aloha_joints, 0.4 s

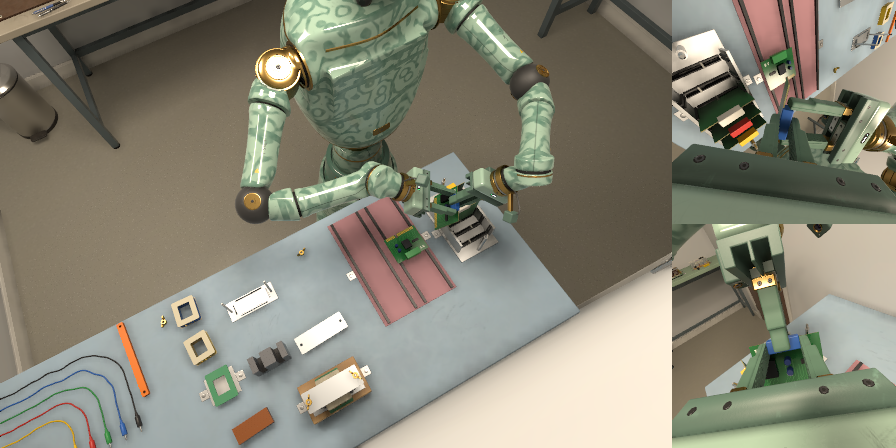R joints 72 44 -84 122 42 -40 53, 481 -11 180, 52 73 -44, 81 -58 1, 43. L joints 77 16 -64 70 140 -113 54, 490 4 183, -36 -51 -78, -45 -64 63, 14. Torso joints 362. Base. Camera 809 -456 1175, -39 16 -91, 50 86 -7
[1.352, 0.277, -1.114, 1.222, 2.448, -1.964, 0.949, 0.13, 1.259, 0.765, -1.467, 2.129, 0.735, -0.696, 0.933, 0.39, 0.362, 0.000, 0.000, 0.000]

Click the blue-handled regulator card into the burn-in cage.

[1.352, 0.277, -1.114, 1.223, 2.449, -1.964, 0.949, 0.00, 1.260, 0.765, -1.468, 2.126, 0.736, -0.694, 0.931, 0.53, 0.362, 0.000, 0.000, 0.000]
